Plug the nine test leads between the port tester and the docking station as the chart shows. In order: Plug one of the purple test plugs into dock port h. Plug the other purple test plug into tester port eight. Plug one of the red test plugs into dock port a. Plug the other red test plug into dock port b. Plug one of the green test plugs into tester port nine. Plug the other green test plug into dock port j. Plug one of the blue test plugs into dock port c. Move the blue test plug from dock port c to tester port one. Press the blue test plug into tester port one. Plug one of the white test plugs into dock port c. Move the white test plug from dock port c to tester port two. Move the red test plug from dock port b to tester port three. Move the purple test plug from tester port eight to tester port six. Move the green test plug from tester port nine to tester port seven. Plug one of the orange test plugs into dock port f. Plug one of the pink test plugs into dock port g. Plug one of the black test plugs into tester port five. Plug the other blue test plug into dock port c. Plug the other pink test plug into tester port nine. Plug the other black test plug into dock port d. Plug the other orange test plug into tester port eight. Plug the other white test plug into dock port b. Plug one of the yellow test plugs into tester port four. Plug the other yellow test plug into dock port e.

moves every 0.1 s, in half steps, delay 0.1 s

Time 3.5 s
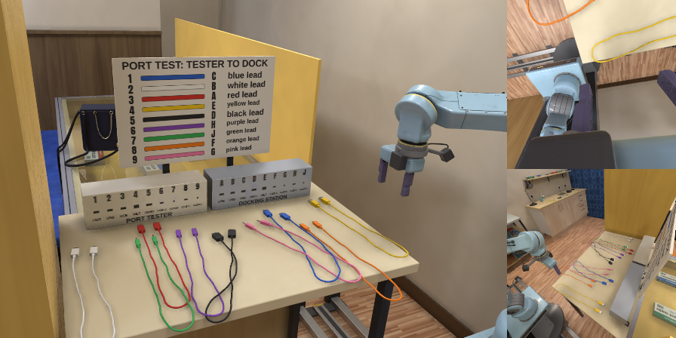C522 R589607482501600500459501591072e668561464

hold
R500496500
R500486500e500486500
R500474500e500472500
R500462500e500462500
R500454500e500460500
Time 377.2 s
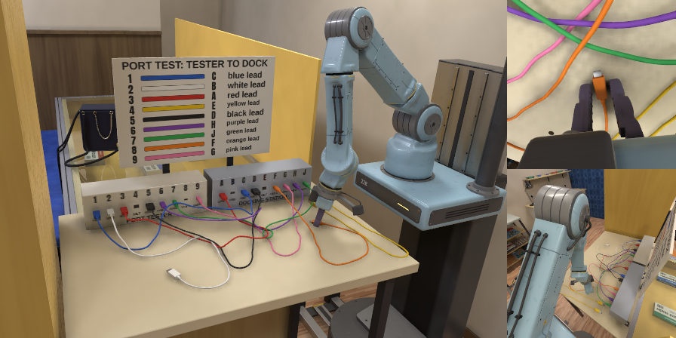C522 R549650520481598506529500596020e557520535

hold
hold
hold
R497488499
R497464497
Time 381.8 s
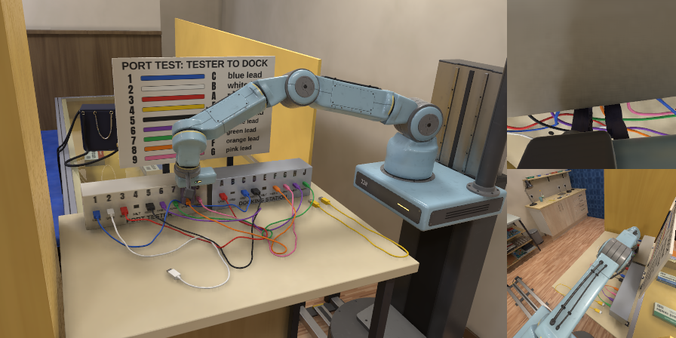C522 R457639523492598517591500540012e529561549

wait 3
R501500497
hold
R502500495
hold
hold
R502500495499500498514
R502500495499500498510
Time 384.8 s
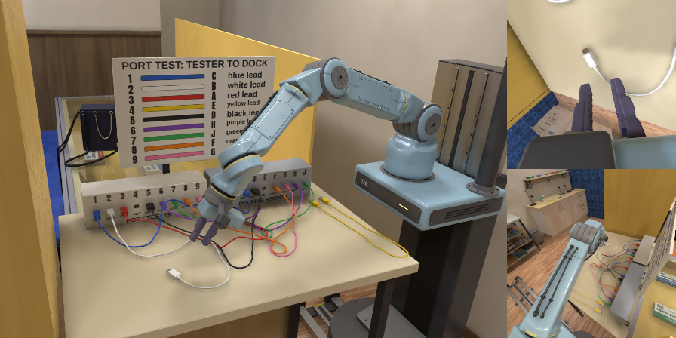C522 R472632458452585480578552534022e545551521

R509502460496500506500e512512474
R504502483
hold
hold
hold
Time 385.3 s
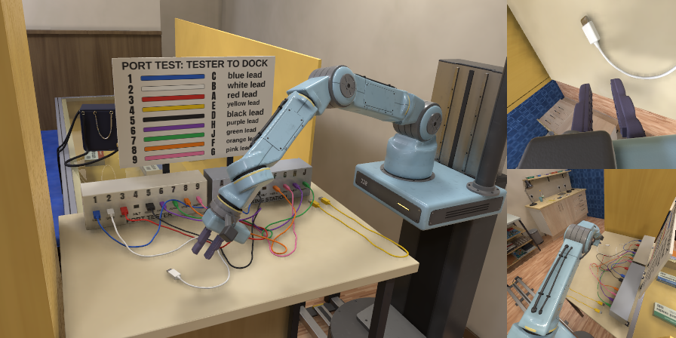C522 R473633451449583478576556533022e547553518

hold
R499498503
hold
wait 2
R476522488499498503500
R454542475498498505500
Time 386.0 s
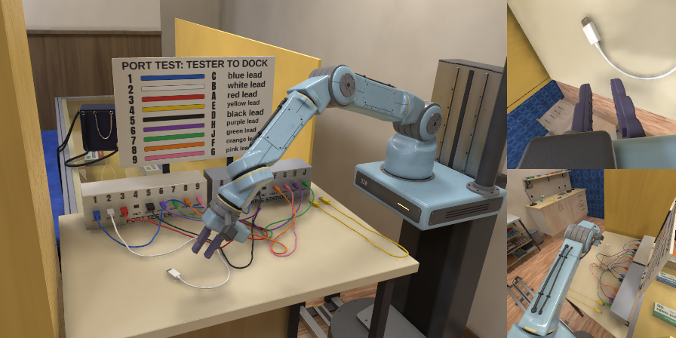C522 R473632451448583478576556533022e546556517

R451552472
R458540475499500503500
R468536482497500503500
R481540490
R497528497
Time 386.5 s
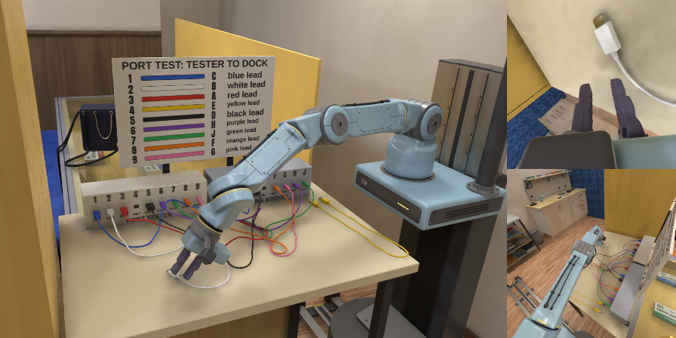C522 R461645444446581476574559533022e545582512

R510514503
R523506510503500497500
R536506516506500487500
R539510519509500477500
R542512520511500472500
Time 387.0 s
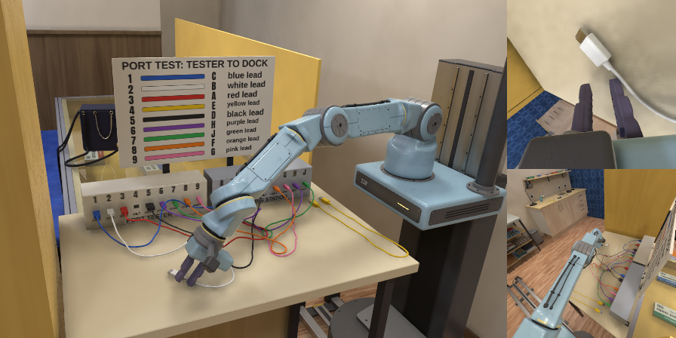C522 R467647447451584478577554534020e544575514

R541512517513500472500
R540510515512500474500
R533510513507500480500
R528508511506500487500
R520508507505500492500
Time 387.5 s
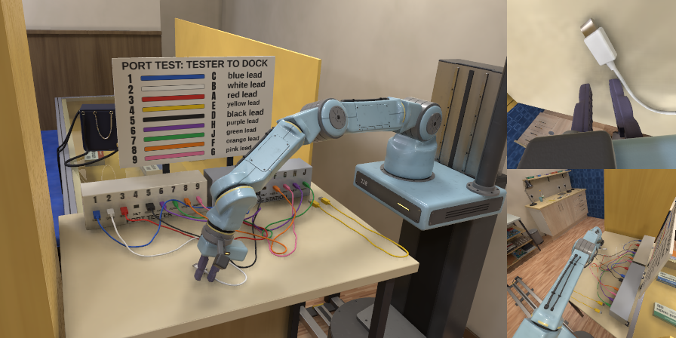C522 R476649451470594486586533538020e543572515

hold
hold
hold
R506484504502496499500
R509462507506490498500
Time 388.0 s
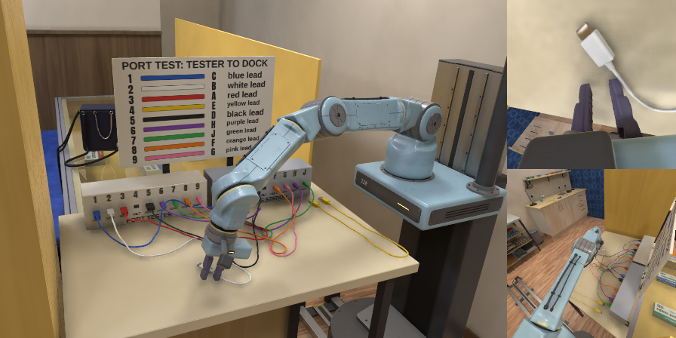C522 R478649452473595488587530539021e543570516

R507456508511480500500
R507470506515472499500
R504480505516470498500
R505480507517470500500e500500500
R505480509517470500500e501496502
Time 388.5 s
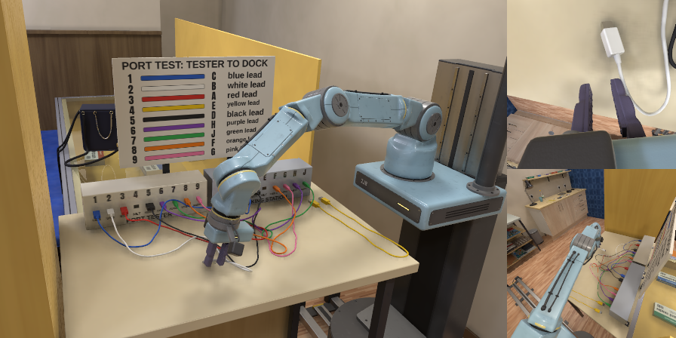C522 R480640454476597493576523561022e544566516

R504482511516472498500
R504480511516472498500
R505480513515472499500
R502486510509484501500
hold
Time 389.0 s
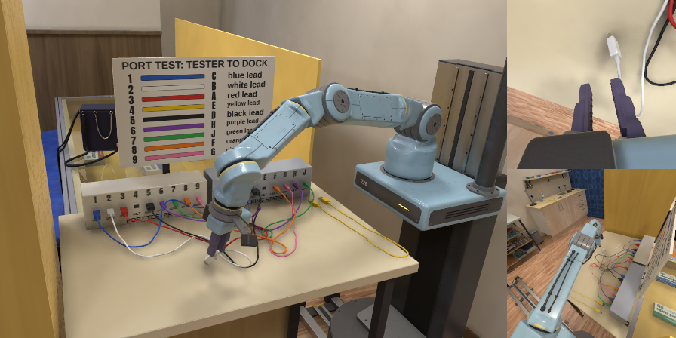C522 R481635457477597501557513581022e545563516

R502502499500500500500
hold
hold
hold
hold
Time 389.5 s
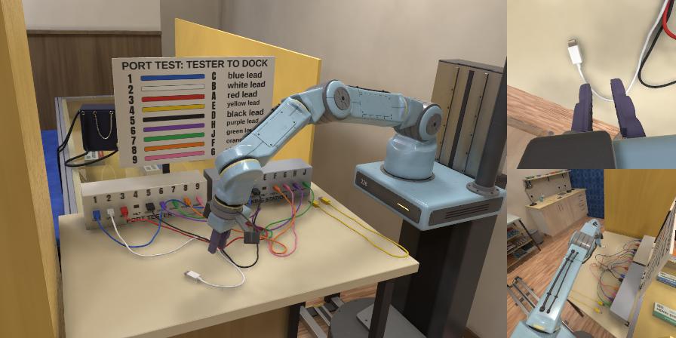C522 R482635457477597501557513581022e545562516

hold
hold
R499498492492514501500
R497498486482526505500
R497498486479532506500
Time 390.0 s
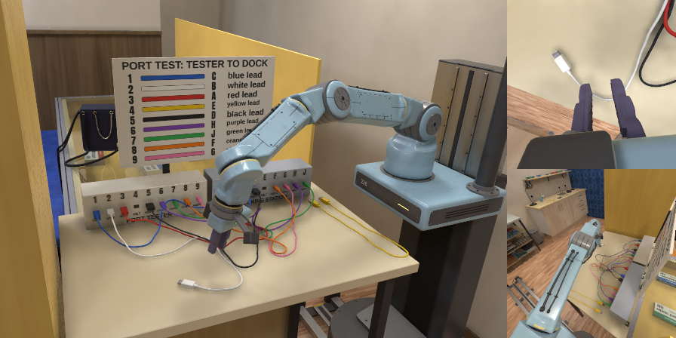C522 R482635456476597499562517576022e545562517

R498498488479532506500
R498498490479532506500
R498498490479532506500
R500496489479532506500
R502500489481528505500
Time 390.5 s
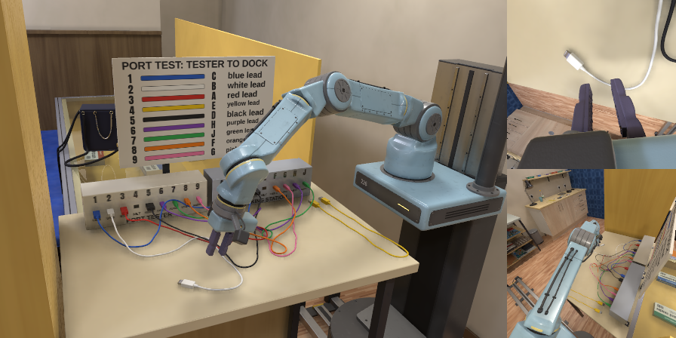C522 R481634453468594488581533549022e545556519

R501500491486518503500
hold
hold
R500500500500500500478
hold
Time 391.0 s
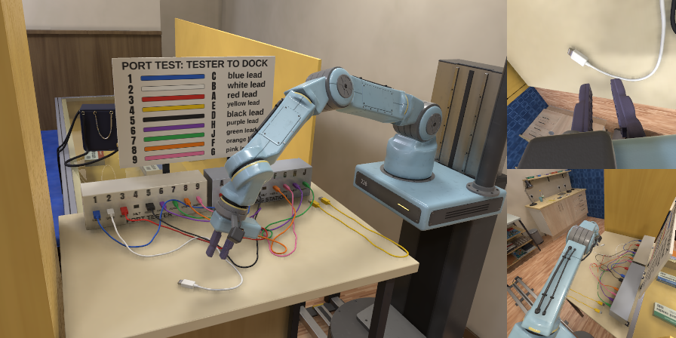C522 R481634451465592484585538537022e546555519

hold
hold
hold
hold
R502500499502496499500
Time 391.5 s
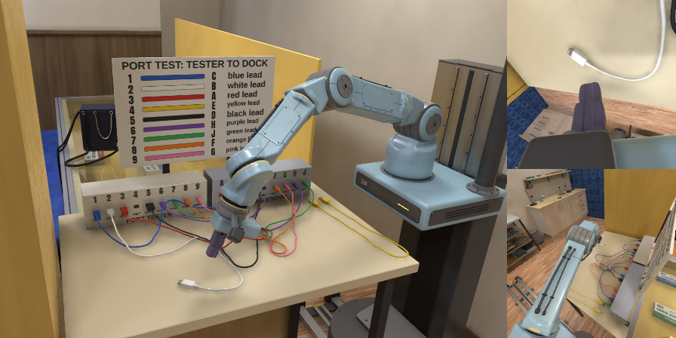C522 R481634451465592484585538537000e546555519

R504504494509486501500
R508506486514476503500
R511508483519470504500
R508504486519468504500
R507506489518468502500
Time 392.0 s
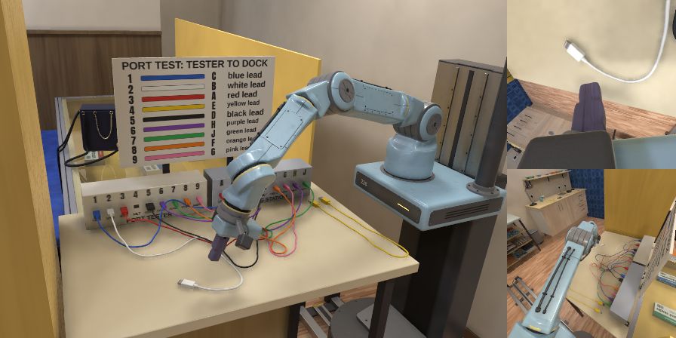C522 R483635449466593488575534556000e547558515

R507506489518470502500
R506506487519470504500
R506506487517468504500
R505510490518468502500
R500510494518470502500
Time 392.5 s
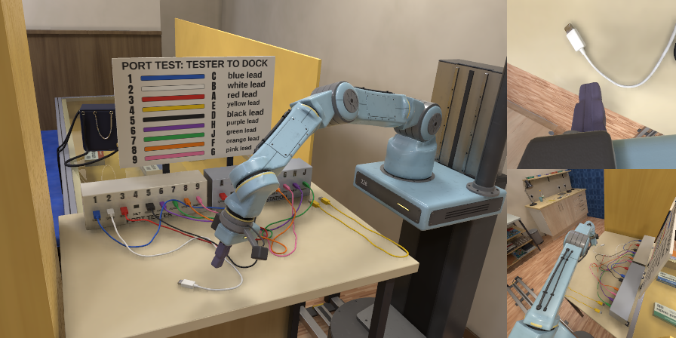C522 R485637446466594493553525581000e549564510

R498514494519470504500
R496514495519468504500
R495516498518468502500
R491520499516470503500
R487532499511478502500
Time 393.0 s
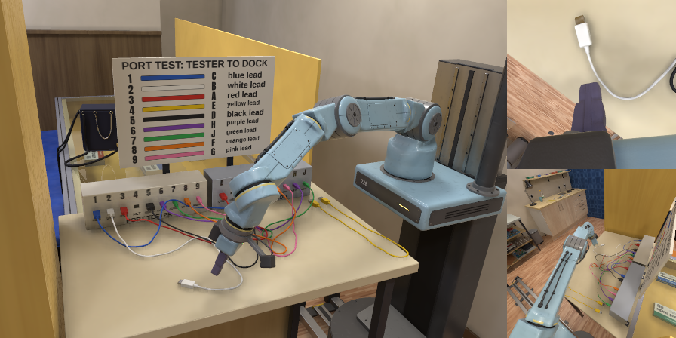C522 R484641445465594499526511596000e550572507

R482542498507488502500
R485542499
R492534501
R496518501
hold
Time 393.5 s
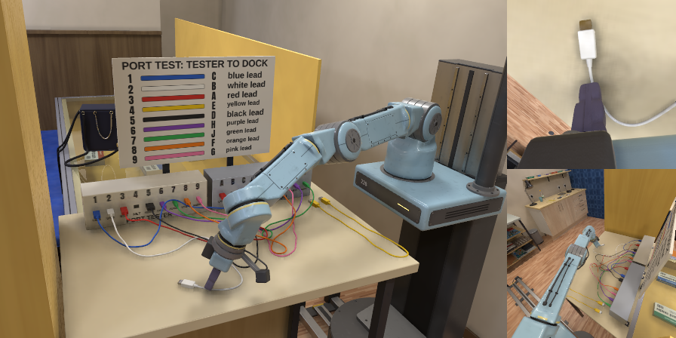C522 R480650445464593500518507598000e551585504

hold
hold
hold
R516506496
R531506492
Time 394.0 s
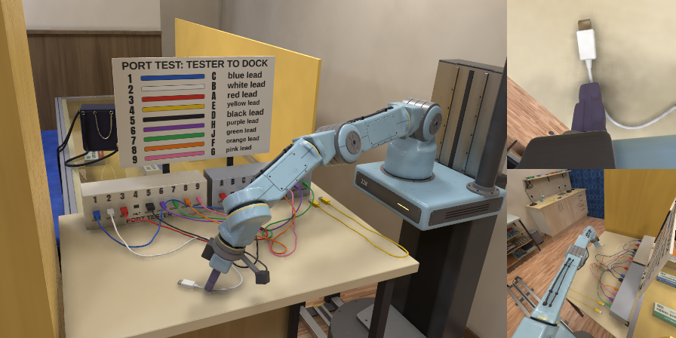C522 R481650444464593500518507598000e551583505

R546506491e496448506
R552506491
R554506490
R554506490
R554506490
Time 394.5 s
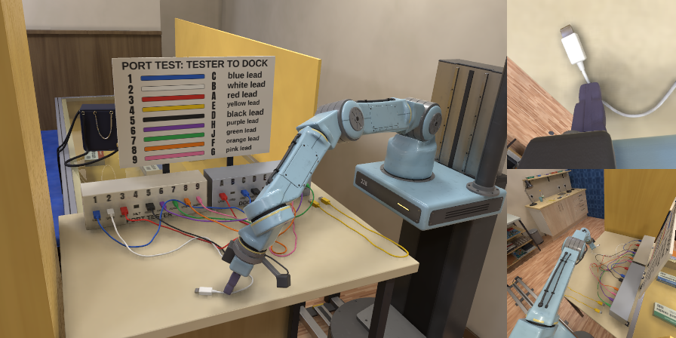C522 R494650442463593500518507598000e552569505

R552506491
R548506490
R540506493
R525506497
hold
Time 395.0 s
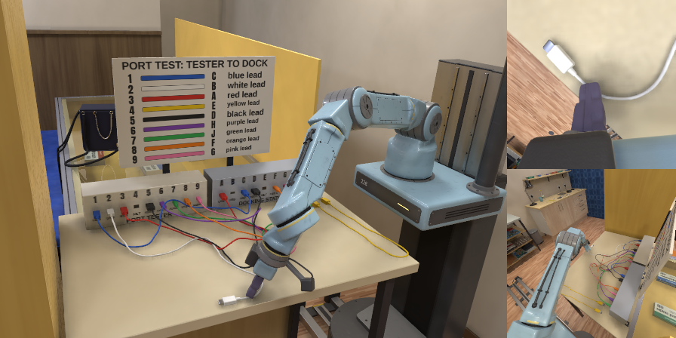C522 R504650440463593500518507598000e555563504

hold
R508482499500500496525
R508458499500502494500
R497442497496510489500
R485444495495514481500
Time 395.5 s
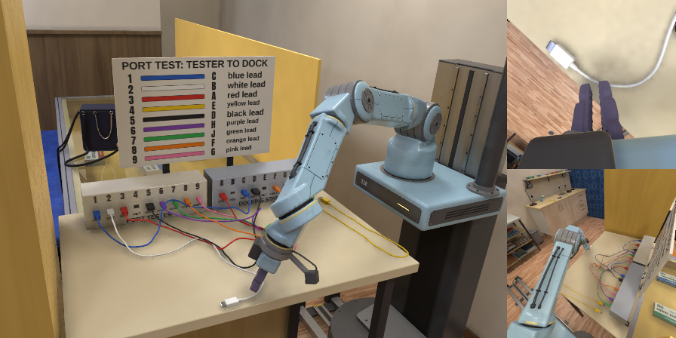C522 R504642440468595500521507598022e555559505

R481456494495512481500
R483466494496510484500
R490480497
hold
hold
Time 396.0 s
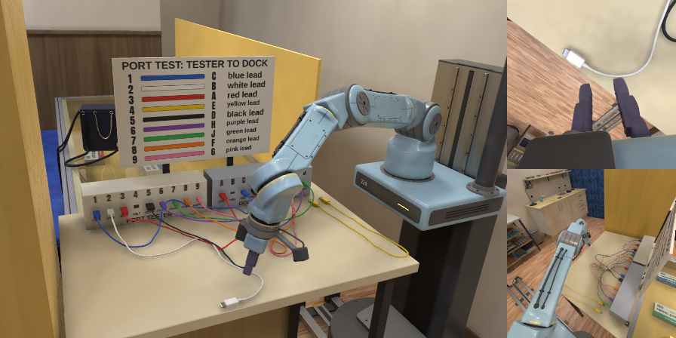C522 R501635439479598500529506596025e554562505

hold
R493510492501486502500
R488518485501470504500
R489522483504464505500
R491516486504466505500
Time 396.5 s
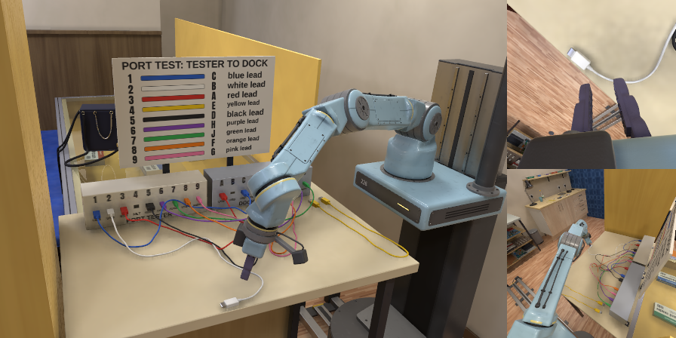C522 R499638436477597497511506599025e554567504

R491514488502466506500
R489516489502466506500
R492516490502464506500
R494516489504464505500
R492516490504466505500
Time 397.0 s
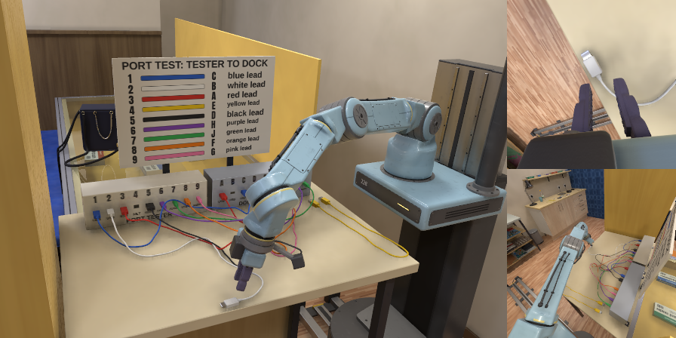C522 R497642434474596491478503597025e553571504

R491520488501466504500
R489526489501470504500
R488532492501476504500
R491532493501486502500
R495530498
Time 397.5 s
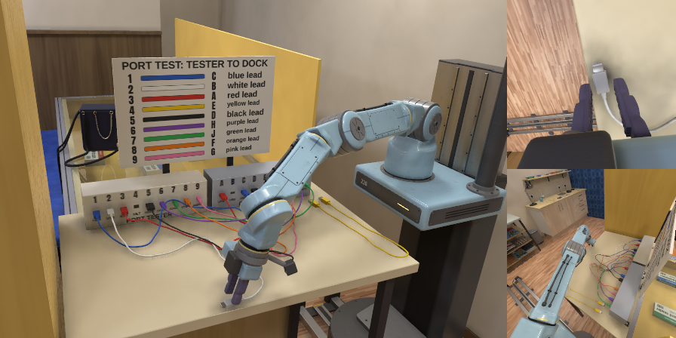C522 R494649431474596486455500589025e553580503

R497518499
hold
hold
R500506500500500500475
hold
hold
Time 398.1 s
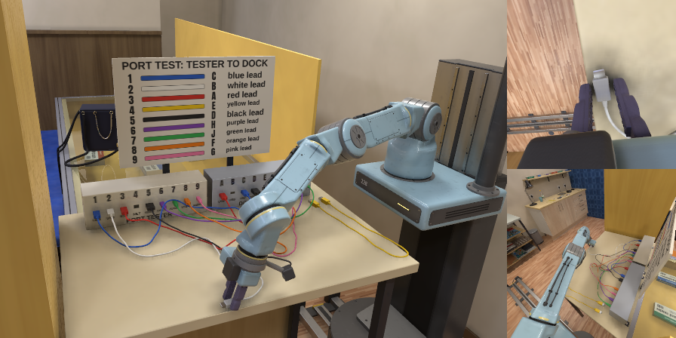C522 R494651431474596486454500589022e553582502

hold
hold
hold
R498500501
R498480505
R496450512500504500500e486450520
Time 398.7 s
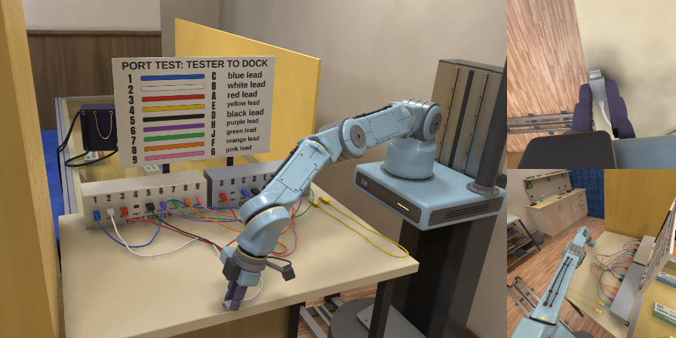C522 R494651431474596486454500589016e553581503

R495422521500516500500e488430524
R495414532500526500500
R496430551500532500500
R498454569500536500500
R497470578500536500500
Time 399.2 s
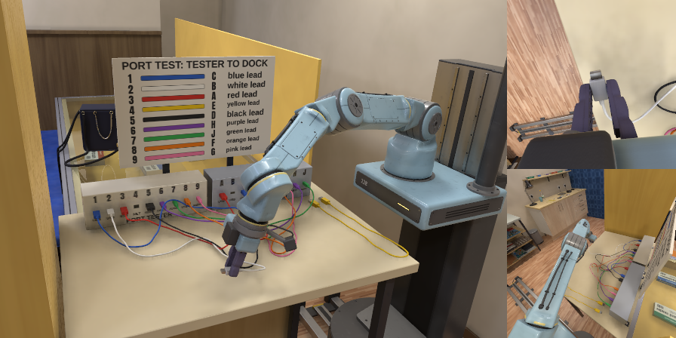C522 R493632440471595492473501596017e550558512

R499480577502536499500
R500486573501536497500
R498488569499536498500
R498488569500536500500e496460536
R501490566500534500500
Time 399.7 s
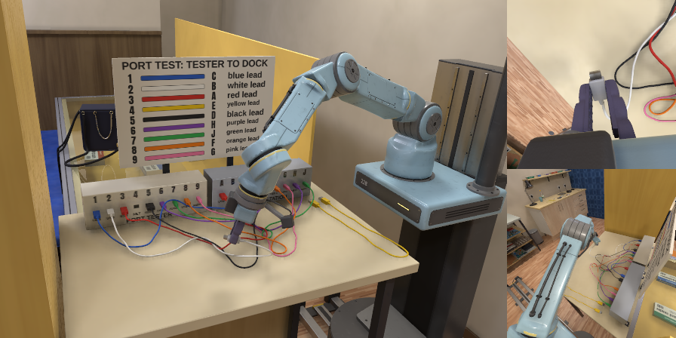C522 R492627460471596502508501600016e548543522

R502494568500536500500
R502496568500536500500
R502496568502536499500
R504496567501536497500
R506500566499534498500
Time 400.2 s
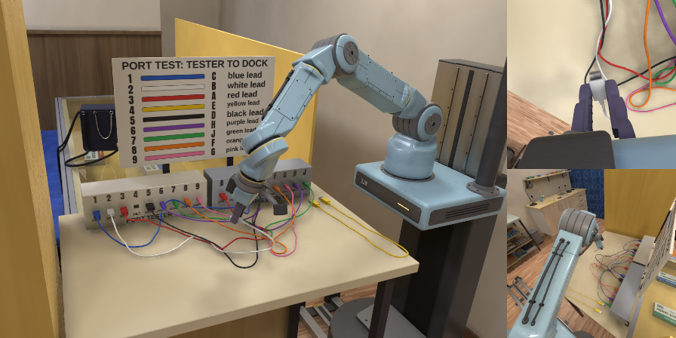C522 R492625479473595512541500591016e549534530

R504502571500536500500
R504502573500536500500e499480530
R507502570500536500500e499480532
R507504574500536500500
R508504576500534500500
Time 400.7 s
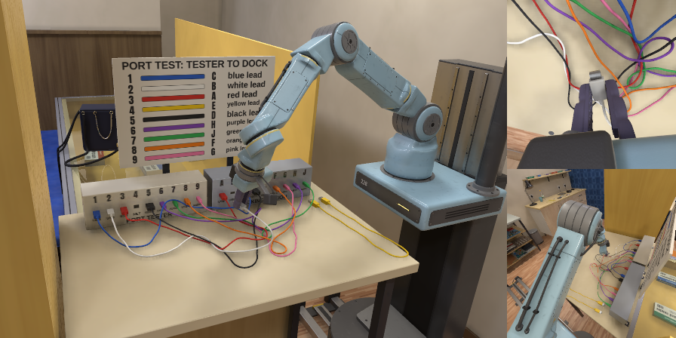C522 R494626498478596520569501572016e549528538

R506508583500536500500
R502512585499536498500
R495528588499534498500
R488540586500530500500e477514534
R483548573502520499500e473524530
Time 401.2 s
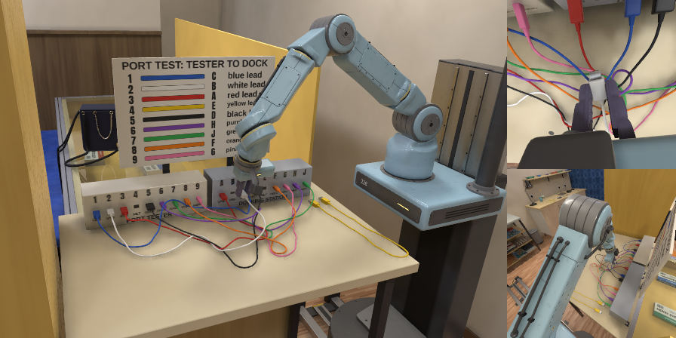C522 R494631521486596526589501546016e547526547

R483550556e474528521
R484536538e480520516
R490520530
R493506515
R498502505
